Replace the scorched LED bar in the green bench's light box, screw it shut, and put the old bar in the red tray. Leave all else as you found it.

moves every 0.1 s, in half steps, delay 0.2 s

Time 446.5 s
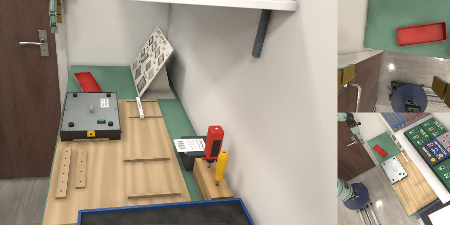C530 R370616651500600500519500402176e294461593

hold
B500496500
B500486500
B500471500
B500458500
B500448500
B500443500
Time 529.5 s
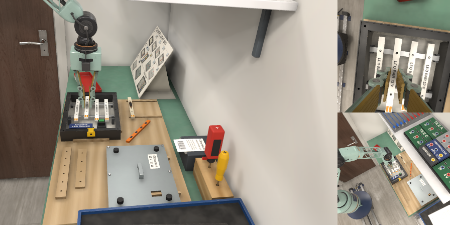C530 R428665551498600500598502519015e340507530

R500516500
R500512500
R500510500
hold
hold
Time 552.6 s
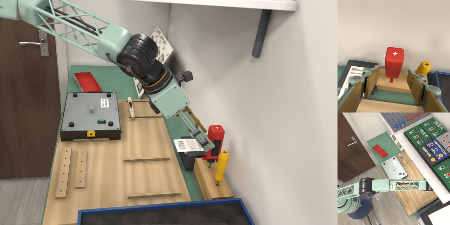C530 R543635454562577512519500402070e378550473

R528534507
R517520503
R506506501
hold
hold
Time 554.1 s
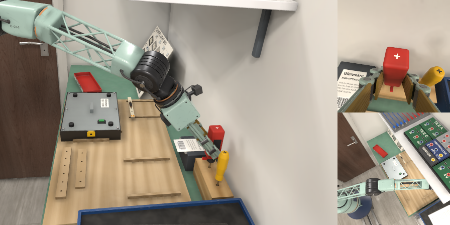C530 R549643455563577513520500402041e383558473

R498426499
R500434500
R499446502501500498500
R494466503
R483476506
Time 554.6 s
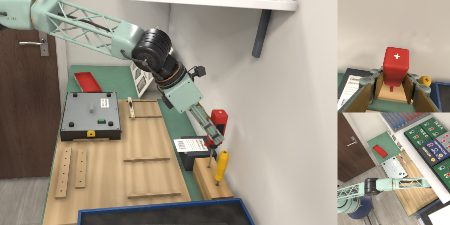C530 R549627455563577512520500402041e382555473

R462484518501496498500
R443494532500490500500
R422498548499486502500
R407498558500484504500
R400500563501482507500
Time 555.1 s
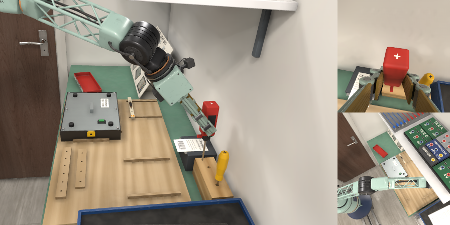C530 R538624462564575516525499403041e371539476

R399500565501480507500
R401500566501478507500
R401498566502478505500
R401500566502478505500
R401500566503478506500
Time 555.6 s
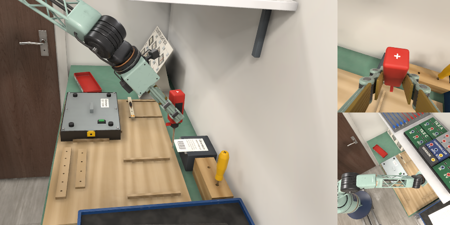C530 R512625478561575524539498408041e353518482

R401500566502478508500
R402500566501478507500
R402500566502478505500
R402500564502478505500
R405500561502480505500
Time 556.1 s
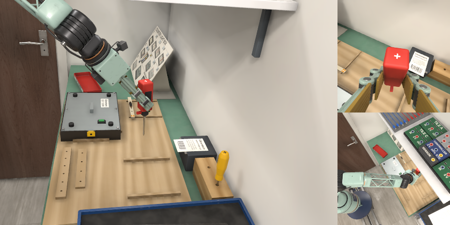C530 R486625495556576534554498416041e337504487

R415500557502482505500
R436500544502484505500
R458498529502488504500
R482498515502492504500
hold
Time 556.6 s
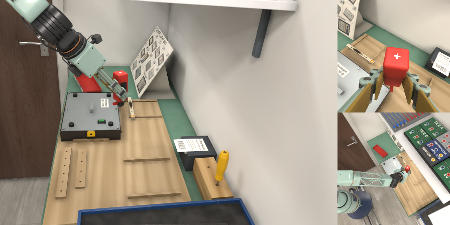C530 R466626507550576541564499423041e326497491

hold
hold
hold
R502510501
R504522500
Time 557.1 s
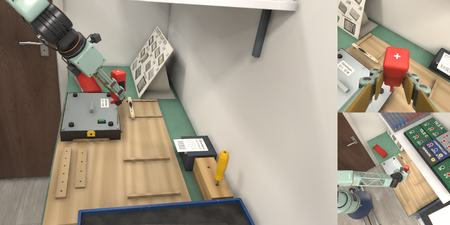C530 R465626507549577542565500424041e327497491

R504524500
R502516501500500500500
R500512500497500501500
R502514501496500502500
R500516500
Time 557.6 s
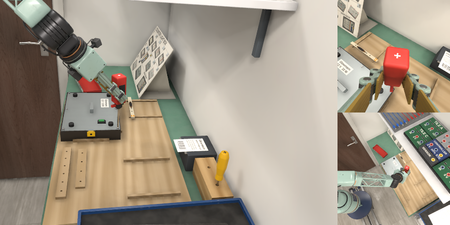C530 R466629508549577542565500424041e329498491

hold
hold
hold
hold
hold
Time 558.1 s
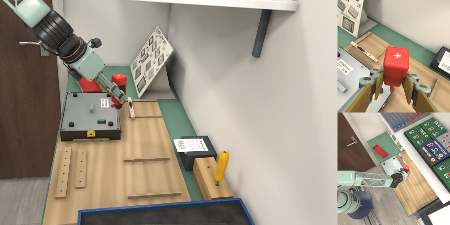C530 R466629508549577542565500424041e329499491

hold
hold
hold
hold
hold
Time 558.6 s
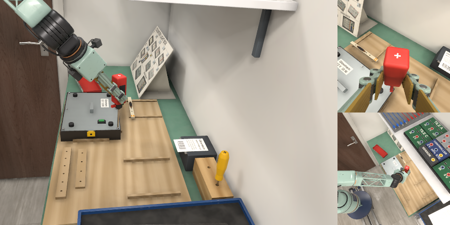C530 R466630508549577542565500424041e329499491

hold
hold
hold
R500514500
hold
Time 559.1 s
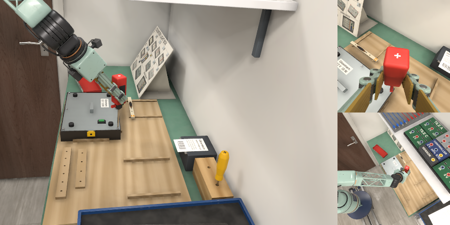C530 R466630508549577542565500424041e329499491

hold
hold
hold
hold
R500514500
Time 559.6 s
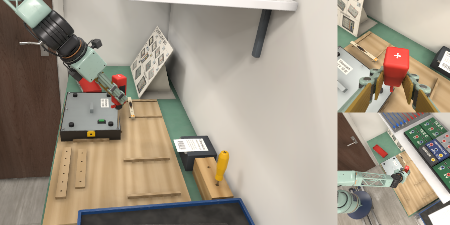C530 R466630508549577542565500424041e329499491

hold
hold
hold
hold
hold
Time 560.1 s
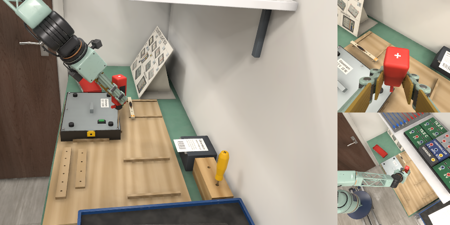C530 R466630508548577542566500425041e330499490

hold
hold
hold
hold
hold
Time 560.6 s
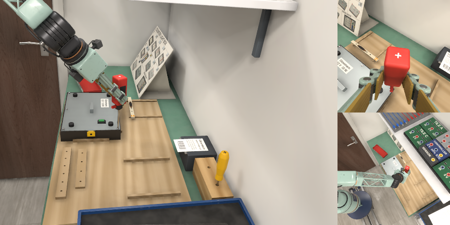C530 R466630507548576543567500426041e330499490

R497504501499504502500
R498498499
R500494500502500501500
R500492500502498501500
R500490500502496501500
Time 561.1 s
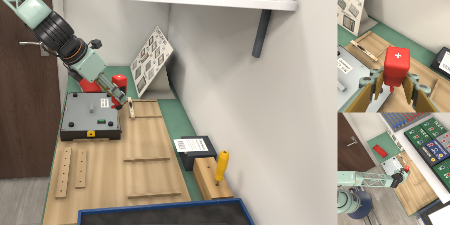C530 R466630507548577542567500426041e330499490

R497488501501494498500
R498484499
R498480503
R494484527
R489492556500502500500
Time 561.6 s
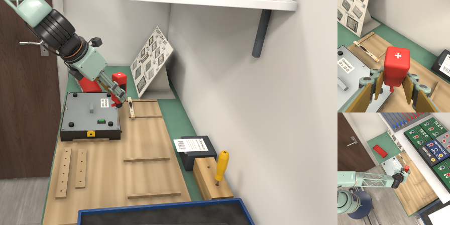C530 R466627508547576545569500428041e329499490

R483500587500504500500
R477498604502504501500
R476496611502504501500
R476498606502504501500
R480496588503502502500
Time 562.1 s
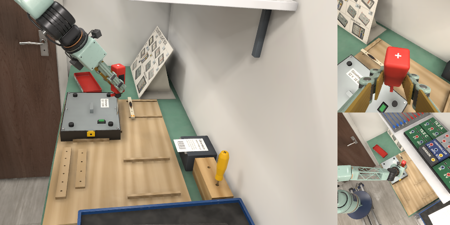C530 R462627530548576543566500425041e324495501

R485496563
R493500533
hold
hold
R499498497
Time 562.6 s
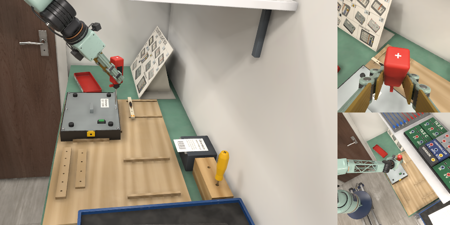C530 R459626544548576543565501424041e322494507

R500500500
R502508501
R504516500
R503518499500502500500
R501516498
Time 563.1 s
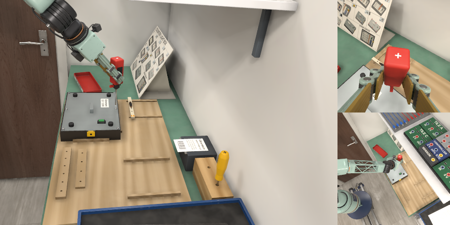C530 R459628544548576544566502425041e323494507

R498512499497500501500
R500516500
R500516500497500505500
hold
hold
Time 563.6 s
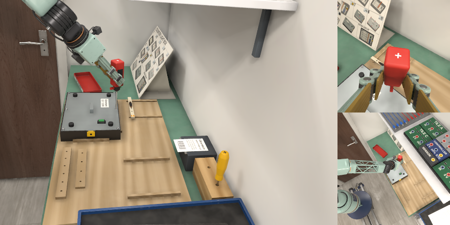C530 R459629544548576544565502424041e324495507

hold
hold
hold
hold
hold
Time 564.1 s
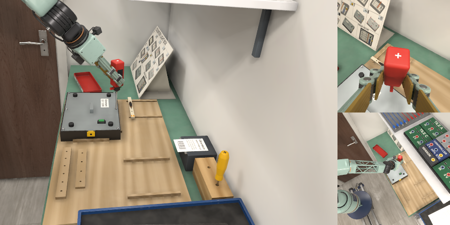C530 R459630544548576543565502424041e324495507

hold
hold
hold
R500514500
hold
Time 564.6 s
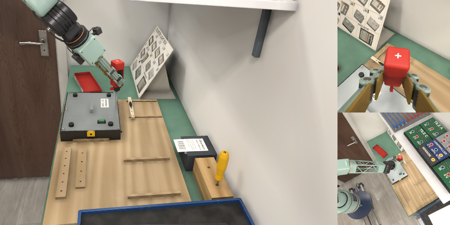C530 R459630544548576543565502424041e324495507

R500514500
hold
hold
hold
hold
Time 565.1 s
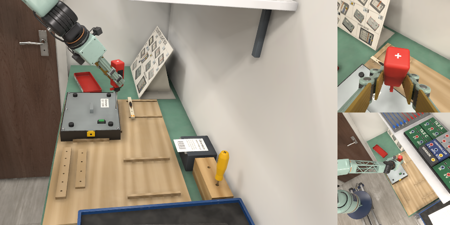C530 R459630544548576543565502424041e324495507

R499514502
hold
R497512501
R498512499
hold
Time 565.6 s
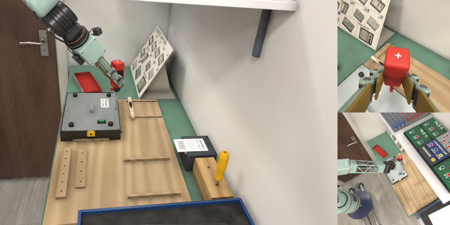C530 R459630544548576543566502424041e325495507

hold
hold
hold
hold
R499514502496504502500
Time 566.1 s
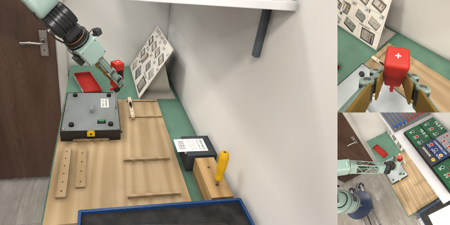C530 R459630544547576544567502425041e325495507

R499512502
R499506502499504502500
R500498500500502500500
R500494500500500500500
R500492500500496500500
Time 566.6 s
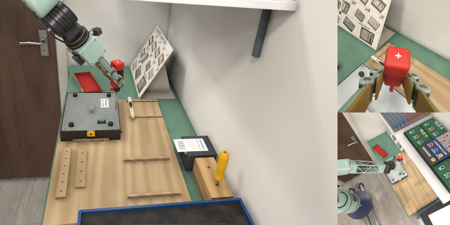C530 R459630544548576544566502425041e325495507

hold
R498488499501496498500
R498482499501496498500
R500480504
R495484529
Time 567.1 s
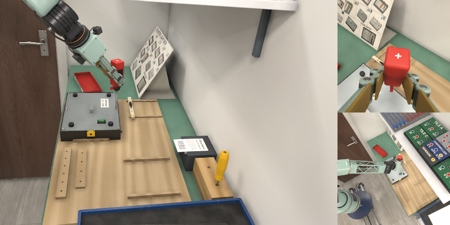C530 R459629544546576545569501427041e324495506

R487492559500502500500
R482498589499506497500
R476498606499506497500
R473498611499506497500
R475498608501504498500
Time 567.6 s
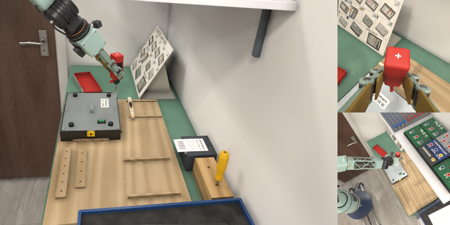C530 R456627561548576544567501426041e320493514

R478496591503502499500
R485498567
R492498535502500501500
hold
hold
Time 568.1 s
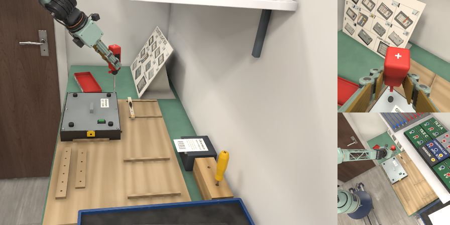C530 R451627581550576542564500423041e317492524

hold
hold
hold
R500506500
R503514499
R503518499
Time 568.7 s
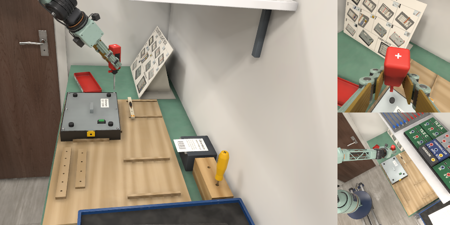C530 R452627581550576542564501424041e317492524

R500516500
R498512499497500501500
R500516500
hold
hold
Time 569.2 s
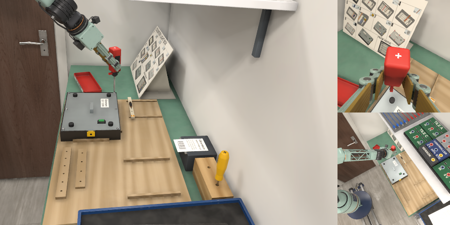C530 R452629581549576542565501424041e319493524

hold
hold
hold
hold
hold
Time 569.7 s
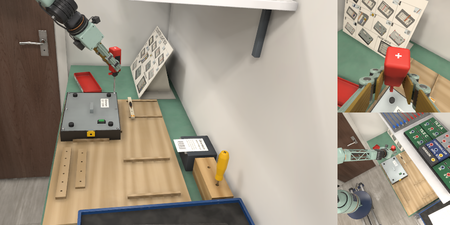C530 R452630581550576543565501424041e319493524

hold
hold
hold
hold
hold
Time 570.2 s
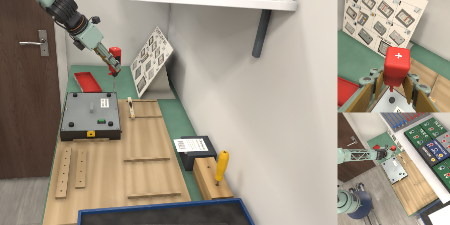C530 R452630581550576543565501424041e319493524

hold
hold
hold
hold
R500514500
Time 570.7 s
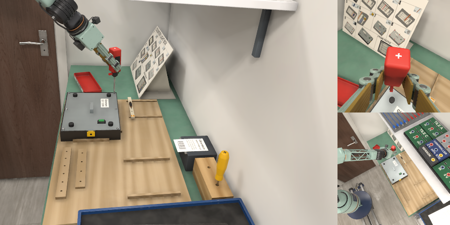C530 R452630581550576542565500424041e319493524

hold
hold
hold
hold
hold
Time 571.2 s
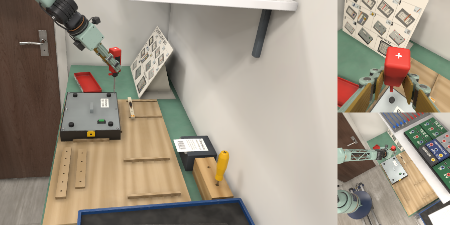C530 R452630581550576542565501424041e320493524

hold
R500514500
hold
R498512499
hold
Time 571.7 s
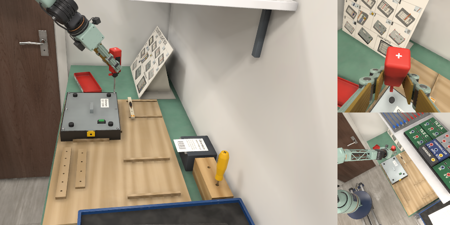C530 R452630581549576542565500424041e320494524

hold
hold
hold
hold
R500512500498504503500
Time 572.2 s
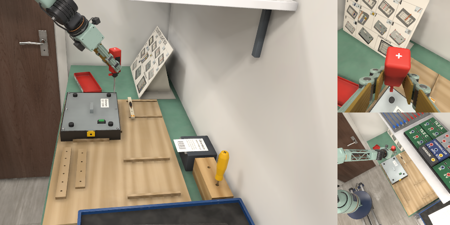C530 R452631581549576543566500425041e320494524

hold
hold
R500504500500504500500
R500498500
R500494500501502498500
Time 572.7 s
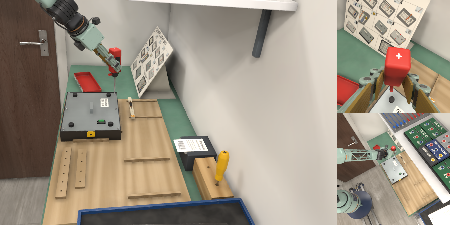C530 R452631581549576543566500425041e320494524

R500492500503498499500
R500490500503496499500
R500486500500494500500
R499480502
R496480500
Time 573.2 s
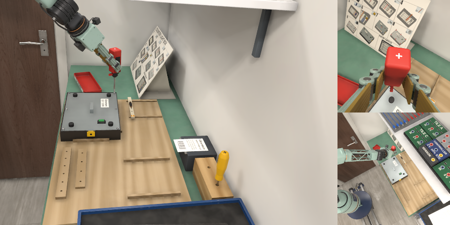C530 R452630581548576544568501426041e320494523

R477486496
R454492492
R429496487501502498500
R410500484499502502500
R400500482498502503500
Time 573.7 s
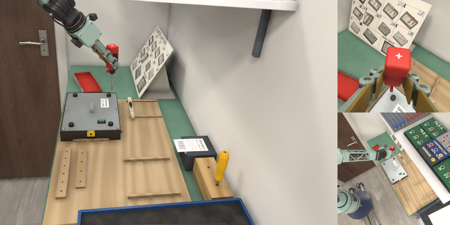C530 R446626580549575545568500427041e312490522

R400500482500502504500
R400502482500502504500
R402500481
R403504484497500505500
R409504485
